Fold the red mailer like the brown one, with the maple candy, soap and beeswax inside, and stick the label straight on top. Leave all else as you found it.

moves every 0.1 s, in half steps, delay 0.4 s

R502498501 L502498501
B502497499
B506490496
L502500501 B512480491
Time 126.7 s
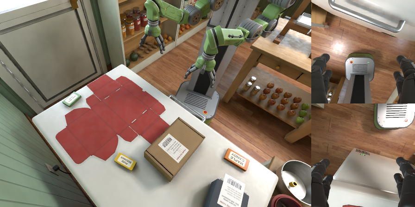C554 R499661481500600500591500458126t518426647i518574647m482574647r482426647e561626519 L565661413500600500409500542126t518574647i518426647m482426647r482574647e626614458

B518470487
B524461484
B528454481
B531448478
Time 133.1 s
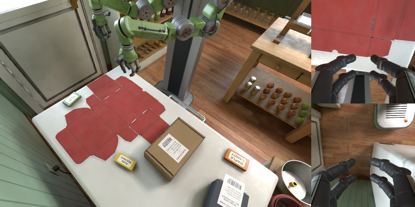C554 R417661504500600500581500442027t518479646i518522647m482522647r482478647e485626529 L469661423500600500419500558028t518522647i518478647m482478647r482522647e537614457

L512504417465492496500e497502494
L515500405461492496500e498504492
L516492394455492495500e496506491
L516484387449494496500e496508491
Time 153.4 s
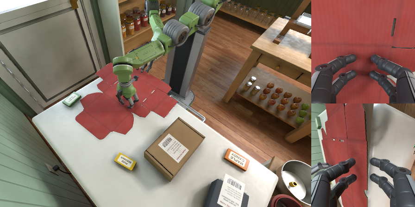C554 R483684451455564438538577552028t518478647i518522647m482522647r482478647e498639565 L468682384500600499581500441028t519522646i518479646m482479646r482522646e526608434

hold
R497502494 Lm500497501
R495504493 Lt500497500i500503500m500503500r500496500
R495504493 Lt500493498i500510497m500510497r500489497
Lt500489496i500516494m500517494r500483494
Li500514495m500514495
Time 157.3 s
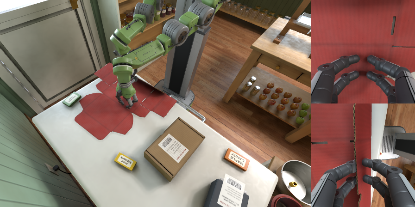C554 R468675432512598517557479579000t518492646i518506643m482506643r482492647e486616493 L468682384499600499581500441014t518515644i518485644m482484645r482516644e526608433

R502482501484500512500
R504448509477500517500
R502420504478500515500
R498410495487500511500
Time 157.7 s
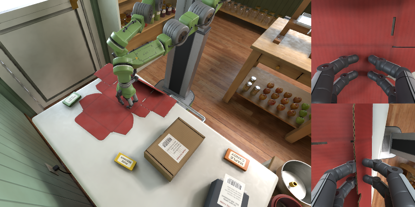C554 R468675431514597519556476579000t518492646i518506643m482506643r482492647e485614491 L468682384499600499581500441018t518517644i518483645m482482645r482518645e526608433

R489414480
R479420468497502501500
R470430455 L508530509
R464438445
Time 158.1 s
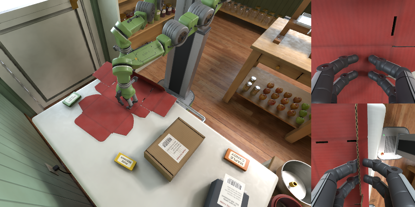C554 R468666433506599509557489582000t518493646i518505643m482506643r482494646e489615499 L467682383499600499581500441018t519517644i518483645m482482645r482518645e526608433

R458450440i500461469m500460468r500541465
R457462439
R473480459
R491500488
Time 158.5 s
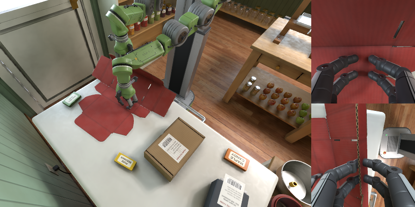C554 R464649427505600507557492582000t518493646i518505643m482506643r482494646e486603494 L467682383499600499581500441018t519517644i518483645m482482645r482518645e526608433

R515522522
R531536547
R539546557
R539552557
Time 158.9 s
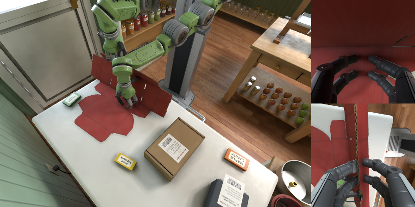C554 R457640416505600508556491582000t518493646i518505643m482506643r482493646e480593482 L467682383499600499581500441018t519517644i518483645m482482645r482519645e526608433

R537554553
R534556549499502502500 L510524510
R530552540493502505500r500541466e526560556 L514492508499498502500
R525546533486502508500e527568559 L521454503496494507500
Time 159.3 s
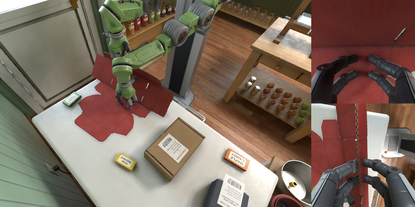C554 R462645424504600506557492582000t518493646i518505643m482506643r482494646e484600491 L467682383499600499581500441018t519517644i518483645m482482645r482519645e526608433

R522540531484500512500e514536533 L533426491494490519500e552544518
R520536530484500512500e523552557 L549428482496488528500t500502500i500498500m500498500r500502500e536530509
R518528524482500511500 L562454475500486532500
R513516514 L543480481501488523500i500499500
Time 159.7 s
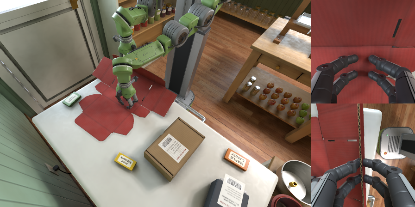C554 R469657434502600503557497582000t518493646i518505643m482506643r482494646e491612504 L468682384499600499581500441022t519519646i518481646m482481646r482519646e527610435

R503506502
L499504497
hold
Rt500531478i500460468r500540467
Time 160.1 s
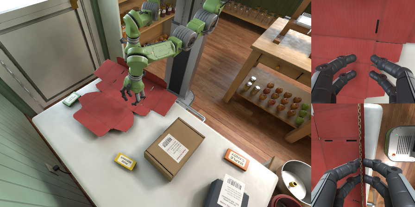C554 R473664439493599491557512581000t518494646i518505643m482505643r482494646e496623517 L477668380481598495584514448027t519522646i518479646m482478646r482521646e541618438

hold
hold
R506502506497500501500 L513494498501498507500
R510506510495500504500 L524492490501494514500
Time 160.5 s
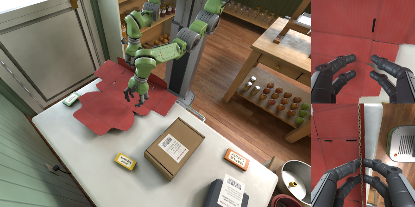C554 R473665439493599490557512581000t518494646i518505643m482506643r482494646e496624517 L478668378478597495585517450028t519522646i518478646m482478646r482522646e543619438

R513512514493500505500 L544490479502490524500
R513514514490500506500 L559488469506486533500
R512516511492500507500 L564492465508484539500
R510516510492500507500 L557498464510484540500
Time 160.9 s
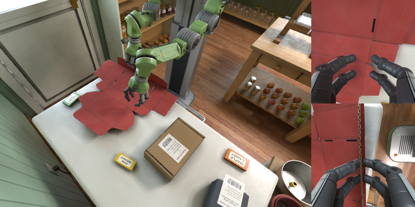C554 R473665439492599489557513581000t518494646i518505643m482505643r482494646e496624518 L479668378476597495585519451028t519522646i518478646m482478646r482522646e544620439

R508516509493500505500 L547510462514484540500
R508516509493502505500 L535522462517486539500
R508516509491502504500 L528530463518486538500
R508516509491500504500m500460467r500540468 L525532464518488538500
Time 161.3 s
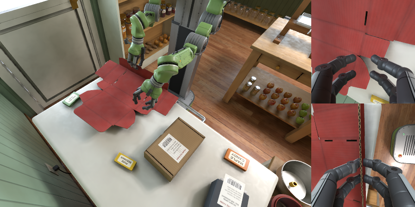C554 R475668442488598483556521580000t518494646i518505643m482505643r482494646e499628525 L490665372455589496583540460028t519522646i518478646m482478646r482522646e557626439

R507510508494500503500 L518522476512492527500
L509508492
hold
L498498503
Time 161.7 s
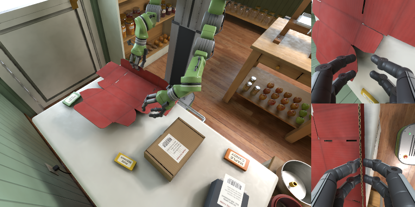C554 R477672443483596477556528578000t518494646i518505643m482505643r482494646e500632531 L497669363432573500571566475028t519522646i518478646m482478646r482522646e566630436

hold
hold
hold
L498498503
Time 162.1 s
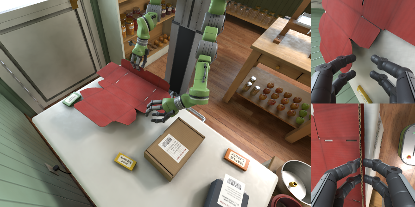C554 R478673444482595474555532577000t518494646i518505643m482505643r482494646e501633534 L500672360423564501563576482028t519522646i518478646m482478646r482522646e569630434

hold
hold
L490520506500498500500
L479540509
L469532515
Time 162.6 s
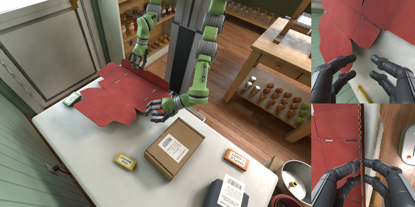C554 R478673444482595474555532577000t518494646i518505643m482505643r482494646e501633534 L499672360423564501563575482028t519522646i518478646m482478646r482522646e569630434

Ri500460467r500540469 L467510518500500500500
L468498521501500498500
L471488523500504496500
L482470524498510487500
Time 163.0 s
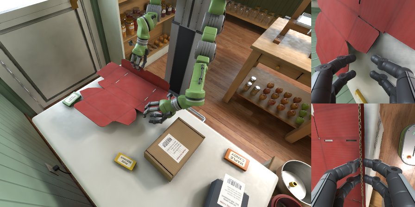C554 R478673444482595474555532577000t518494646i518505643m482505643r482494646e501633534 L496677361423564500563576482028t519522646i518478646m482478646r482522646e568632434

L491456525497514477500
L490454526494520469500t500499500
L484460528493524464500t500499500
L480468528490522460500t500498500
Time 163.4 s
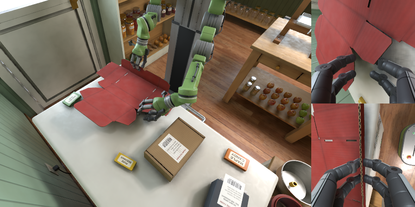C554 R478673444482595474555532577000t518494646i518505643m482505643r482494646e501633534 L490676365425566502565574481028t519523646i518478646m482478646r482522646e565632436

Rt500531479i500459466m500459466 L477476528490522457500t500498500
L474482529490522457500
L474486529489520459500t499498500
L477494528487518458500
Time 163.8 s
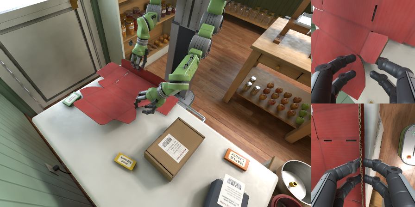C554 R478673444482595474555532577000t518494646i518505643m482505643r482494646e501633534 L487668371444582508576556467029t519523646i518478646m482478646r482522646e559625434

L478498527485516457500t500497500
L477500533482512467500
L476504542475508479500
L479510550470504499500
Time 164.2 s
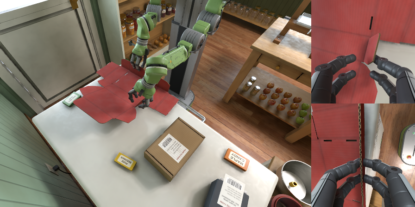C554 R478673444482595474555532577000t518494646i518505643m482505643r482493646e501633534 L483666376473596507583527451028t518523647i518478646m482478646r482522646e547617433

L479516553470502517500
L480522548471500527500
L477528540472498530500t500500499
L477538528475498532500
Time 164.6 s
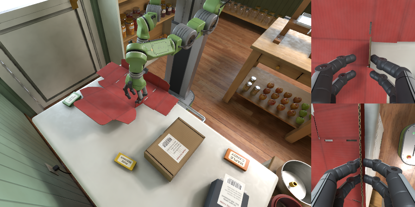C554 R478673444482595474555532577000t518494646i518505643m482505643r482493646e501633534 L478667383493599492582501443027t518521647i518478646m482478646r482522646e538614439

Rr500539470 L480540519478498531500
L489526507486498520500
L499506502497500505500
L508482493510502487500t500501500
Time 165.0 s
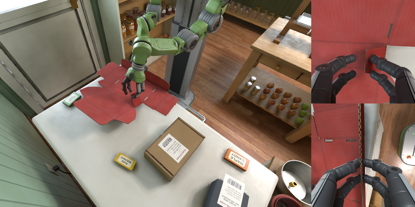C554 R478673444482595474555532577000t518494646i518505643m482505643r482493646e501633534 L473671392475592471582504442027t518521647i518478646m482478646r482523646e547630454

L521464484522502473500
L533456475529502466500
L550456473530500467500
L574458498526500474500
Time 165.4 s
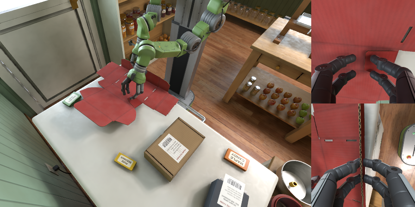C554 R478673444482595474555532577000t518493646i518505643m482505643r482493646e501633533 L471675393467588465581508442027t518521646i518478646m482478646r482522646e553637461

L600460527522500482500
L613468548516500488500
L614478558e568514546
L610488565501500498500
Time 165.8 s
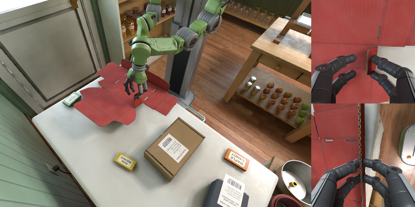C554 R478672444482595474555532577000t518494646i518505643m482505643r482493646e501633533 L480667389487598483582501443028t518522646i518478646m482478646r482522646e544625450

L607494567497500501500
L601498566496500502500
L593500564496500502500
L586504563497500501500
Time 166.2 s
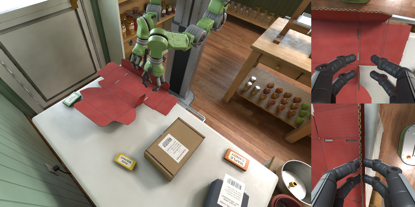C554 R478673444482595474555532577000t518493646i518505643m482505643r482493646e501633534 L503661399493599491582500442028t518522646i518478646m482478646r482522646e556624455

L576506557497500501500
L546504537
L517502514
Rt500530479i500459465m500459465r500539471 L503500502501500498500
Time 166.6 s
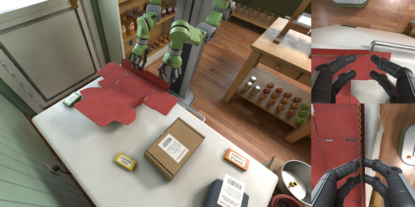C554 R478673444482595474555532577000t518493646i518505643m482505643r482493646e501633533 L524660413490599487582501442028t518522646i518478646m482478646r482522646e574629473

L500500500
hold
hold
hold
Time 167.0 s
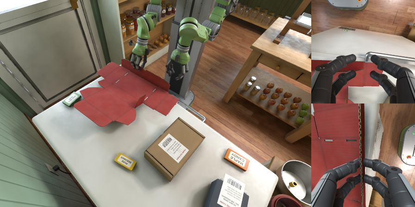C554 R478673444482595474555532577000t518493646i518505643m482505643r482493646e501633533 L532661419489598486582500442028t518522646i518478646m482478646r482522646e583631483

L502500501
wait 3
L499534502t500496500i500504500m500504500r500496500
L495566502500502500500
L484566507i500504500m500504500r500496500
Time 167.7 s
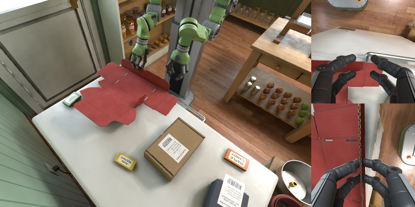C554 R478673444482595474555532577000t518493646i518505643m482505643r482493646e501633533 L532661419490598486582500442028t518522646i518478646m482478646r482522646e583631483

L474548509t500496500i500504500m500504500r500496500
Re500498500 L472524489501500503500i500504500m500504500r500496500e487520483
L474504465502500508500t500496500i500504500m500504500r500496500
L473494450506502517500t500496500i500504500m500504500r500496500
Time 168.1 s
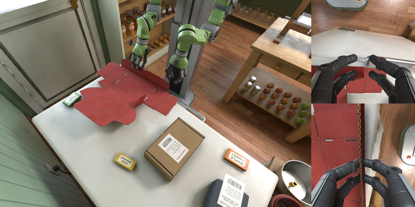C554 R478673444482595474555532577000t518493646i518505643m482505643r482493646e501633533 L531670419490599486581500442021t518519646i518481646m482481646r482519646e583634484

L470492448513504526500t500496500i500504500m500505500r500496500
Rt500530480m500461466r500542470 L465492448518502524500t500496500i500504500m500505500r500496500
L460494452523502520500t500496500i500504500m500505500r500496500
Ri500459464m500464467r500545466 L452496463524502514500t500496500i500504500m500504500r500496500
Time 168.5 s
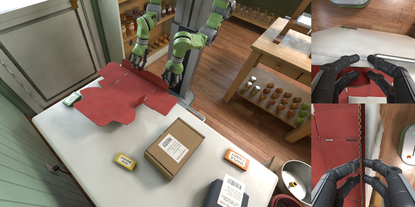C554 R478672444482595474555532577000t518493646i518505643m482504643r482492646e501633533 L525675415486598488581504441013t518514646i518486646m482485646r482515646e581638480

L444498473524504507500t500496500i500504500m500504500r500496500
L441498483524504502500t500496500i500505500m500504500r500496500
L439498493523502504500r500495500
L446500513518502508500t500496498i500507497m500506497r500493497
